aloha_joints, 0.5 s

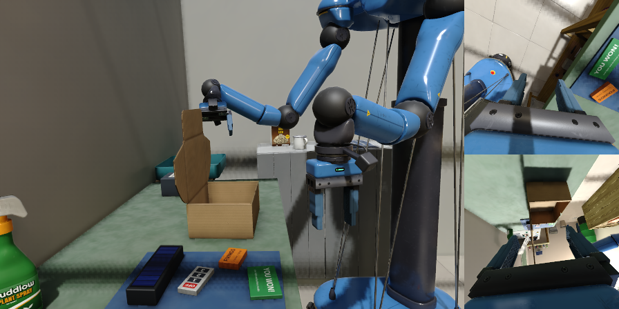R joints 16 29 91 51 -105 -64, 622 -197 237, 27 70 -66, -93 36 0, 94. L joints 12 29 76 0 -105 -118, 592 322 87, 0 0 -100, 96 -28 0, 59. Torso joints 677. Base. Camera 1026 785 329, -42 -89 -16, -90 43 -6
[0.208, 0.507, 1.332, 0.003, -1.839, -2.063, 0.63, 0.274, 0.501, 1.584, 0.891, -1.836, -1.118, 1.00, 0.677, 0.000, 0.000, 0.000]

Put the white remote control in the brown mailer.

[0.208, 0.509, 1.326, 0.003, -1.837, -2.063, 0.63, 0.273, 0.503, 1.579, 0.890, -1.834, -1.119, 1.00, 0.677, 0.055, 0.120, -0.200]
